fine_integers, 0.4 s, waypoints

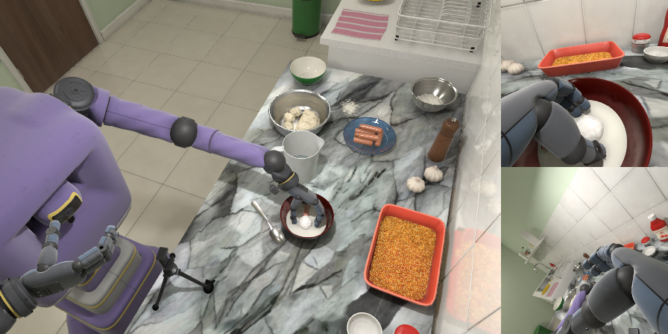R 450 -87 468, -29 95 -7, 95 28 -13, 83, tips 17 -11 104, 26 92 107, 7 92 107. L 733 314 41, 16 -49 -86, -95 -31 -1, 50, tips 17 -7 106, 26 -73 107, 7 -73 107. Camera 882 -226 1004, -32 54 -78, 91 41 -8
45035,-8708,46806,-11140,-13059,-8638,8260,1668,-1083,10422,2632,9175,10657,718,9175,10657,73257,31352,4092,22304,-16313,6229,5003,1698,-728,10572,2632,-7291,10701,718,-7291,10701

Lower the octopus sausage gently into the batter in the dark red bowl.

45026,-8721,46810,-11133,-13056,-8644,8260,1666,-1081,10422,2632,9174,10657,718,9174,10657,71899,32550,11723,21981,-16035,6667,5022,1720,-750,10573,2632,-7279,10701,718,-7279,10701
